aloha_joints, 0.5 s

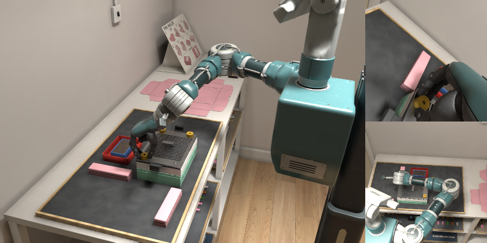R joints 89 28 -97 115 49 -77 83, 509 39 110, 0 0 -100, 98 17 0, 18, tips 15 29 124, 24 61 125, 6 62 126, -10 43 56, -22 42 51. Torso joints 650. Base. Camera 21 855 743, 35 -81 -48, -91 -41 2
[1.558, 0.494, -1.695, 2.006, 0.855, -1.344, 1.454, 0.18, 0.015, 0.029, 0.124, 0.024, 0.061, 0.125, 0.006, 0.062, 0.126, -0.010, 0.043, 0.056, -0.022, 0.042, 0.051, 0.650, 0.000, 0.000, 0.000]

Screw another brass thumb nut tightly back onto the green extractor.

[1.473, 0.445, -1.621, 1.990, 0.795, -1.528, 1.586, 0.03, 0.015, 0.043, 0.120, 0.023, 0.054, 0.123, 0.006, 0.052, 0.122, -0.010, 0.043, 0.056, -0.022, 0.041, 0.051, 0.654, 0.000, 0.000, -0.001]
